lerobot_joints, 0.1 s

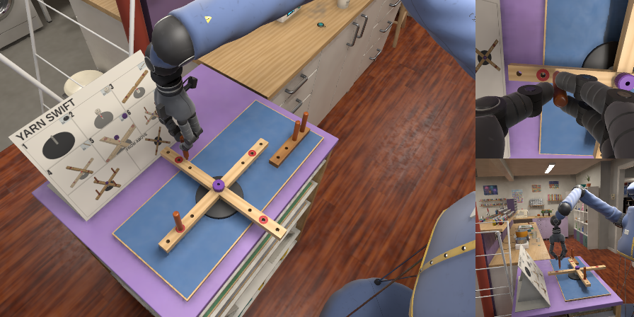R joints 124 1 -126 77 -63 42 -10, 856 95 172, -2 1 -100, -99 10 2, 3, tips 0 -12 177, 15 10 178, -15 17 178. Torso joints 591. Camera 408 523 908, 31 -50 -81, -85 -53 0
{"j1.pos": 124.0, "j2.pos": 1.1, "j3.pos": -126.0, "j4.pos": 77.2, "j5.pos": -63.2, "j6.pos": 41.6, "j7.pos": -9.6, "grip.pos": 2, "thumb_x.pos": 0.0, "thumb_y.pos": -12.2, "thumb_z.pos": 176.7, "index_x.pos": 15.2, "index_y.pos": 9.8, "index_z.pos": 177.5, "middle_x.pos": -15.2, "middle_y.pos": 16.5, "middle_z.pos": 178.3, "t1.pos": 590.7}

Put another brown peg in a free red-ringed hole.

{"j1.pos": 123.9, "j2.pos": 0.9, "j3.pos": -126.1, "j4.pos": 76.8, "j5.pos": -63.1, "j6.pos": 41.6, "j7.pos": -9.7, "grip.pos": 0, "thumb_x.pos": 0.0, "thumb_y.pos": -10.0, "thumb_z.pos": 175.9, "index_x.pos": 15.2, "index_y.pos": 9.2, "index_z.pos": 177.4, "middle_x.pos": -15.2, "middle_y.pos": 13.3, "middle_z.pos": 177.4, "t1.pos": 590.7}
